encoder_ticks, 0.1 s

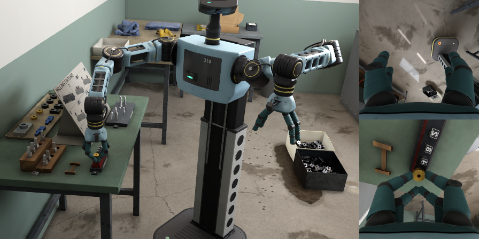R joints 88 22 -109 64 -83 71 76, 573 -143 69, 0 0 -100, -82 57 0, 18, tips 17 -17 130, 19 17 130, -19 4 130, -19 -5 130. L joints 33 121 -26 111 -63 91 -84, 330 473 318, 0 0 -100, 0 -100 0, 112, tips 19 66 131, 19 -66 131, -19 -66 131, -19 66 131. Torso joints 762. Base. Camera 1428 949 867, -71 -57 -41, -64 76 5
3054,2298,805,2779,1108,2859,2914,18,17,-17,130,19,17,130,-19,4,130,-19,-5,130,2425,3419,1754,3312,1337,3080,1091,112,19,66,131,19,-66,131,-19,-66,131,-19,66,131,762,0,0,2048

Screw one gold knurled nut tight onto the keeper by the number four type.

3056,2298,805,2782,1108,2860,2931,2,19,8,118,17,-19,108,-19,-30,103,-19,28,104,2428,3421,1752,3313,1337,3080,1090,112,19,66,131,19,-66,131,-19,-66,131,-19,66,131,763,0,0,2048
